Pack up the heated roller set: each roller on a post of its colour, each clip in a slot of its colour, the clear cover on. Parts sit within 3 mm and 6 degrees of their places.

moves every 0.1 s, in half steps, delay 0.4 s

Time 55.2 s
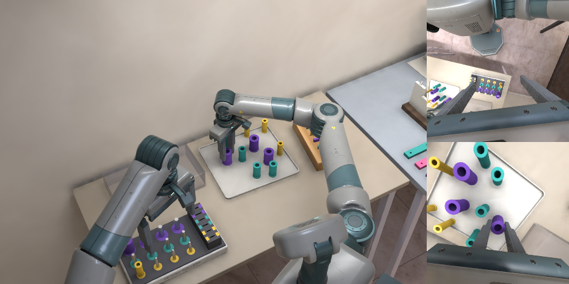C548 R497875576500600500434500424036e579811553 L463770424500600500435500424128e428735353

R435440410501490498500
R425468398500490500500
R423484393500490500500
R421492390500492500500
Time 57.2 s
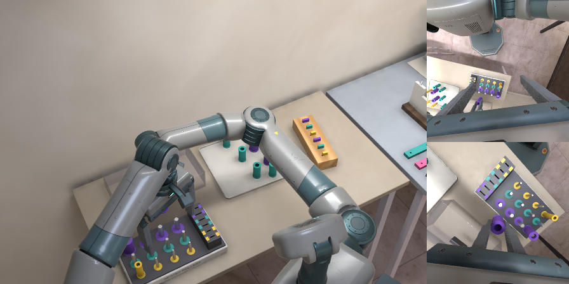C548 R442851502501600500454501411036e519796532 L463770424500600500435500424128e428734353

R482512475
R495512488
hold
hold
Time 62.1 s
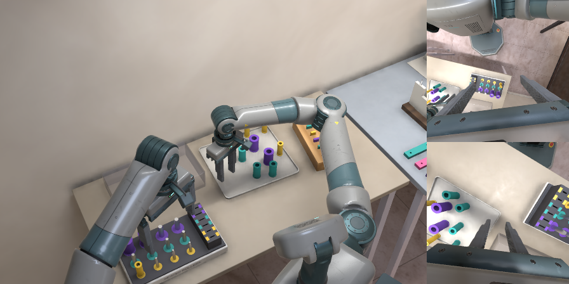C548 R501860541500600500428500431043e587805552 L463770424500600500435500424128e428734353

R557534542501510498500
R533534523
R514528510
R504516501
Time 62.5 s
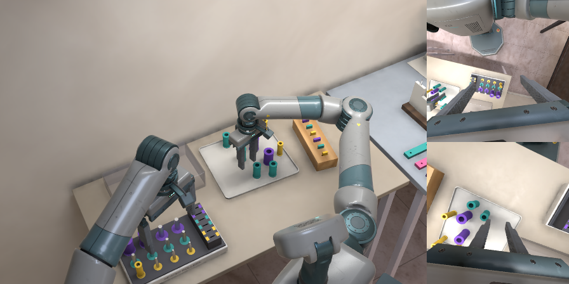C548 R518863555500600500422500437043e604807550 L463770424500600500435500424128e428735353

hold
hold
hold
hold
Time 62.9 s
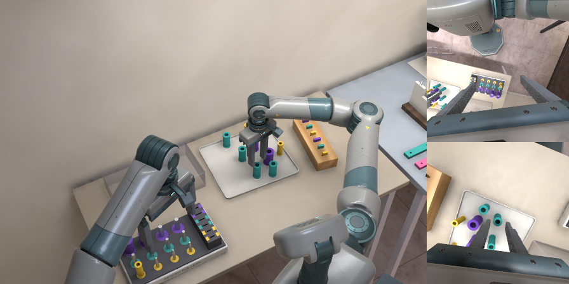C548 R524869559500600500420500440043e608809549 L463770424500600500435500424128e428735353

hold
R499496496
R497496495
hold
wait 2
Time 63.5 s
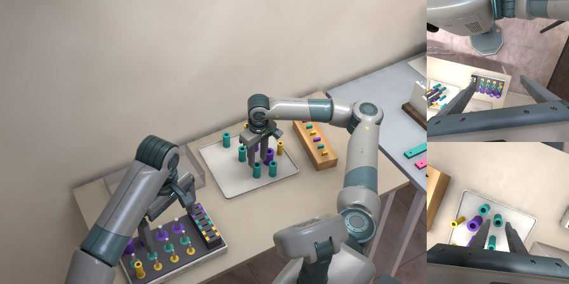C548 R524869559500600500420500440043e608809549 L463770424500600500435500424128e428735353

R501520496
R501542496
R501554496
R501546498
R501530498
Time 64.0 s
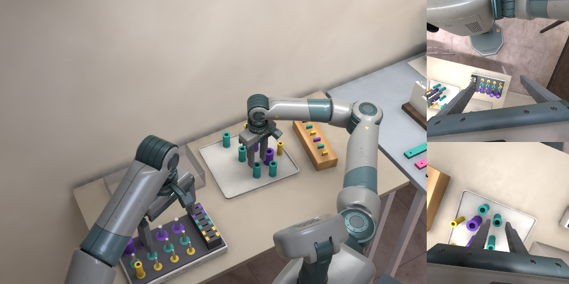C548 R524869559500600500420500440043e608810549 L463770424500600500435500424128e428735353

R501516498
hold
hold
hold
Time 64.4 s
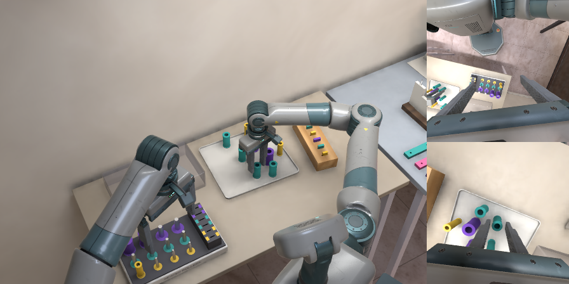C548 R524878559501600500420500440043e608812549 L463770424500600500435500424128e428735353

R501498498502500501460
R501496498502500501460
R501496498500500500462
hold
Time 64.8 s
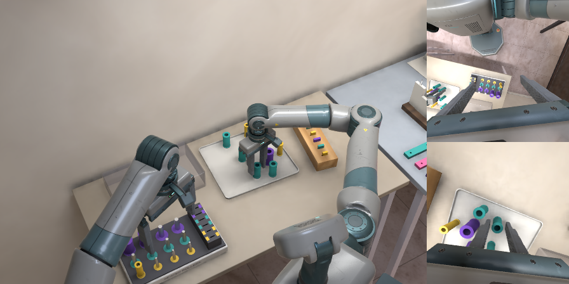C548 R524879559500600500420500440043e608813549 L463770424500600500435500424128e428735353

R499484498
R499458496
R499424496
R499392496e489458501
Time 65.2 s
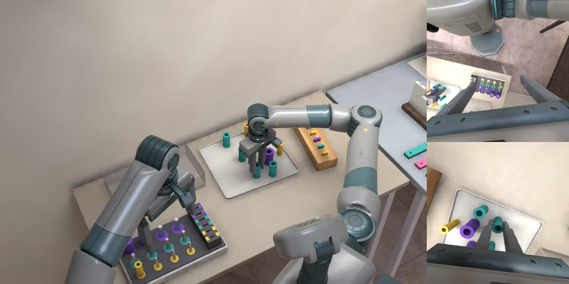C548 R524879559500600500420500440028e608813549 L463770424500600500435500424128e428735353

R489382487e476454504
R467388467
R440414443
R419442423
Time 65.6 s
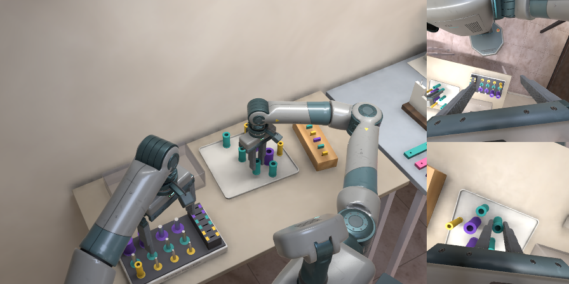C548 R524869559500600500420500440028e608810549 L463770424500600500435500424128e428735353

R407466414
R402484408
R403492406e391482505
R403496404e388482500
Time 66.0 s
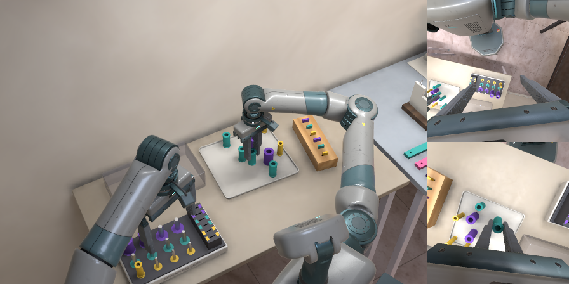C548 R515853551500600500420500440028e598803551 L463770424500600500435500424128e428735353

R401498406e386482495
R401498406
R401498406
R401498406
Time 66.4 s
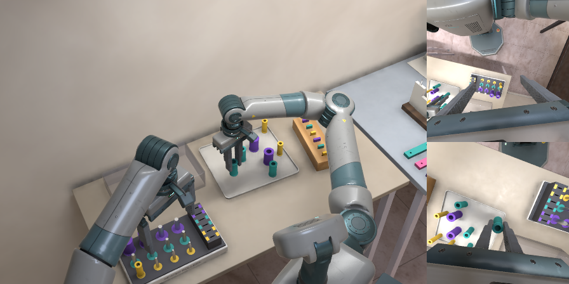C548 R499851536501600500420501440028e580799552 L463770424500600500435500424128e428734353

R401498406
R403498406
R402498408e381486456
R402498408
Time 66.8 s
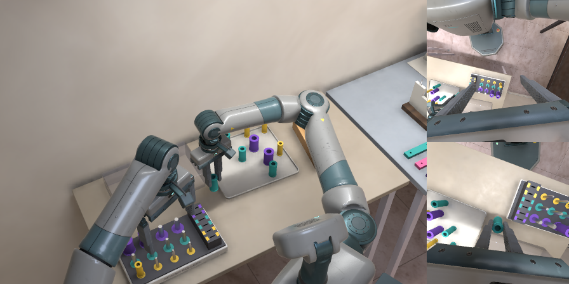C548 R483851522501600500420501440028e564797550 L463770424500600500435500424128e428734353

R402498408
R403498406
R403498406
R403498406
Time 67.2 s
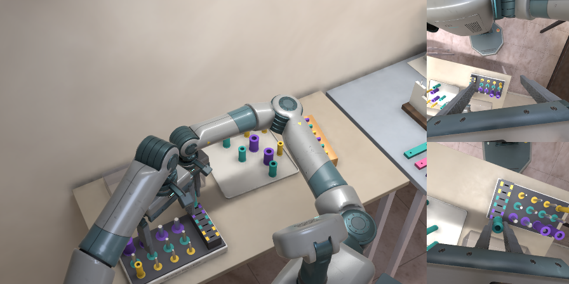C548 R464851504501600500420501440028e538795542 L463770424500600500435500424128e428734353

R402498408
R404498411
R411498415
R419500423
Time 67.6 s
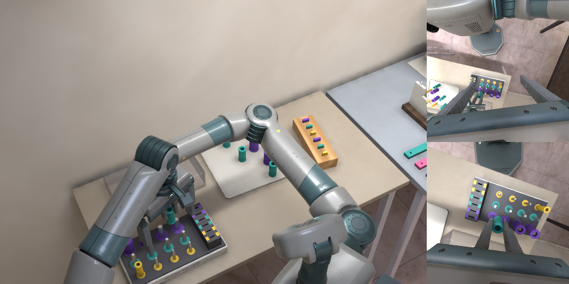C548 R447851488501600500420501440028e519794531 L463770423500600500435500424128e428734353

R430502434
R443504448
R462508463
R481512478
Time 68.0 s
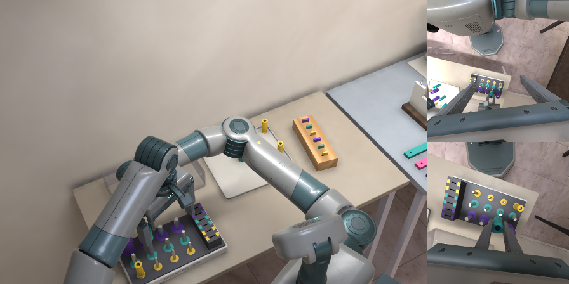C548 R430851473501600500420501440028e502794516 L463770423500600500435500424128e428734353

R494512492
hold
hold
hold
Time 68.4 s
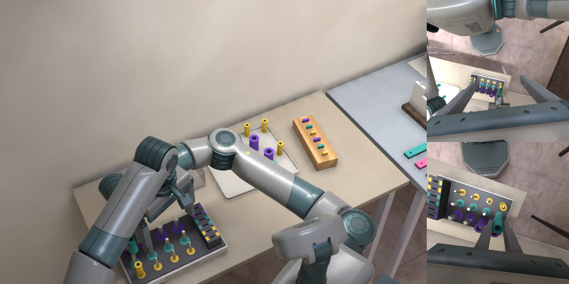C548 R422853466501600500420501440028e495794508 L463770423500600500435500424128e428734353

hold
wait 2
R506498502
hold
R506498502
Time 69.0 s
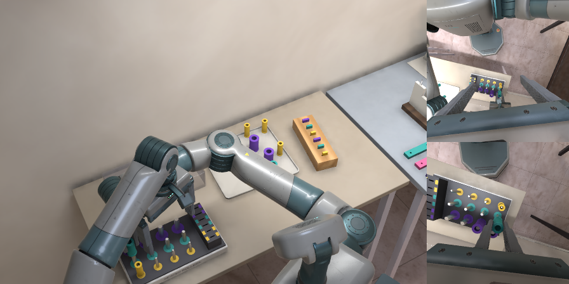C548 R422854466500600500420500440028e495795508 L463770423500600500435500424128e428734353

hold
hold
R502516501
R502534501
R502558501
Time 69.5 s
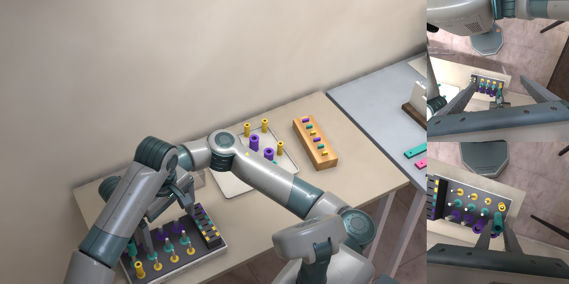C548 R422854466500600500420500440028e495795508 L463770423500600500435500424128e428734353

R504570501
R504568499
R504556499
R502536499
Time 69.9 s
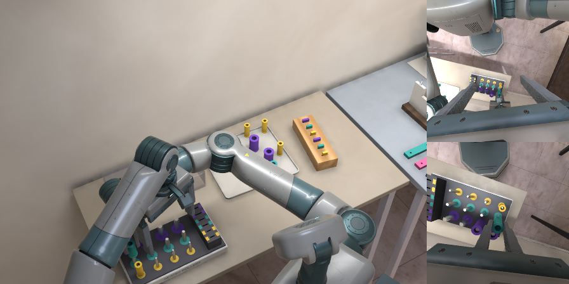C548 R422859466501600500420500440028e495798509 L463770423500600500435500424128e428734353

R502518501499500502514
hold
hold
hold
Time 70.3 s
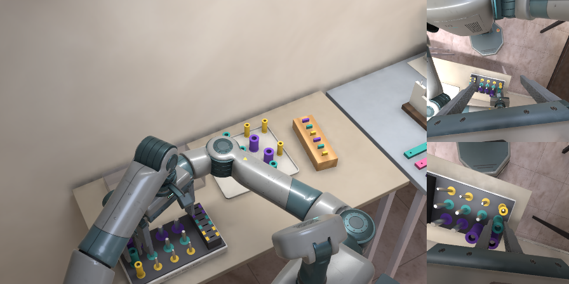C548 R422870466500600500420500440028e495804510 L463770423500600500435500424128e428734353

hold
hold
R504456501
R507418506
R527406532502502501500e525440521
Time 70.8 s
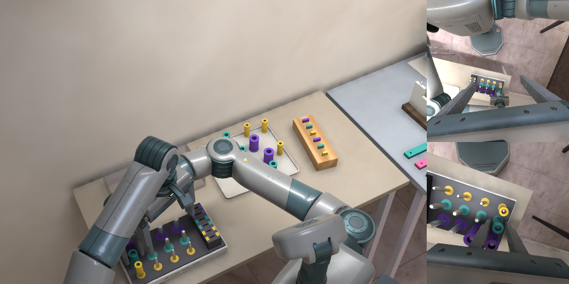C548 R422870466500600500420500440042e495805510 L463770423500600500435500424128e428734353

R552430561500504500500
R574460590500506500500
R585484603498506499500
R588496608501506498500
R588502608501506498500
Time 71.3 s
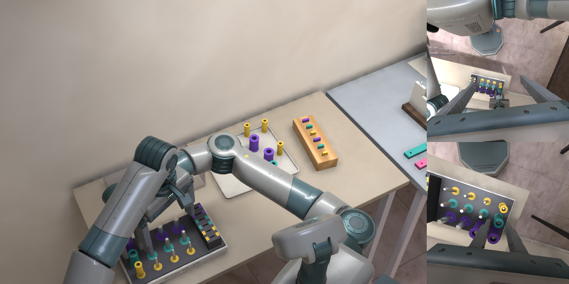C548 R424859469500600500420500440042e499797513 L463770423500600500435500424128e428734353

R588504606501506498500
R588504606
R589504608501506498500
R588504608501506498500
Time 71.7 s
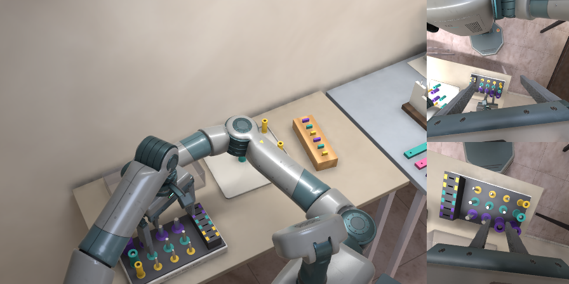C548 R438856486499600500418500443042e515796528 L463770424500600500435500424128e428734353

R588506608500506500500
R588506606500506500500e606510546
R588506608500506500500e605508540
R588504608501506498500e601506533
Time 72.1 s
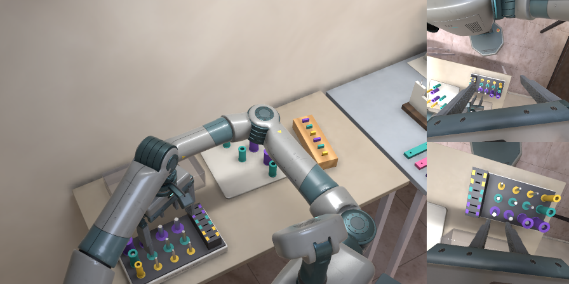C548 R453857505500600500416500446042e532798540 L463770423500600500435500424128e428734353

R588504608501506498500e596512527
R588504606501506498500e593512522
R588504606e592514518
R586504607502506501500e592510514
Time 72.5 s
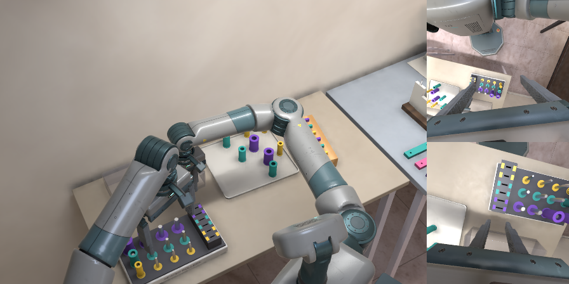C548 R468858523499600500414499449042e551800548 L463770424500600500435500424128e428734353

R588504608502506501500e584512510
R586504607500506500500e579510506
R586506605501506498500e574510503
R586506605501506498500e566510501
